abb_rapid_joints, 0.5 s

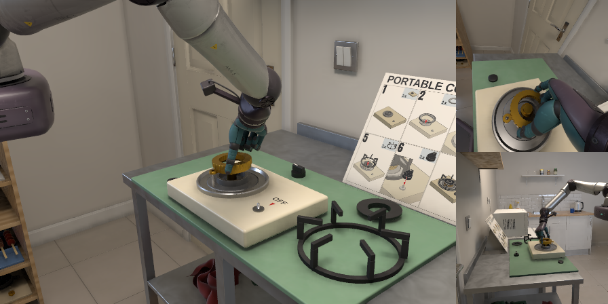R joints 53 80 53 90 -24 36 -59, 518 -3 976, -25 18 -95, 59 81 0, 60, tips 16 -4 125, 15 97 125, 7 45 63, -10 43 56, -22 41 51. Torso joints 904. Base. Camera 81 -839 1337, 43 84 -34, 88 -47 -5
MoveAbsJ [53.2,80.5,52.7,89.5,-23.7,36.1,-58.8], vmax, fine, tool0;
g_MoveTo 60.2;
Set_thumb [15.6,-4.3,124.6];
Set_index [14.8,96.8,125.3];
Set_middle [6.5,44.9,62.9];
Set_ring [-10.0,42.9,56.2];
Set_little [-21.8,41.5,51.3];
Set_torso [904.2];
Set_base [0.0,0.0,0.0];

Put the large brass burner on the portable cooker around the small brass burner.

MoveAbsJ [52.7,81.4,52.7,87.8,-23.0,38.2,-58.6], vmax, fine, tool0;
g_MoveTo 44.7;
Set_thumb [16.9,17.6,126.4];
Set_index [15.7,76.9,127.2];
Set_middle [6.6,45.0,62.8];
Set_ring [-10.2,42.8,55.9];
Set_little [-21.2,40.7,51.4];
Set_base [-0.2,0.2,0.0];
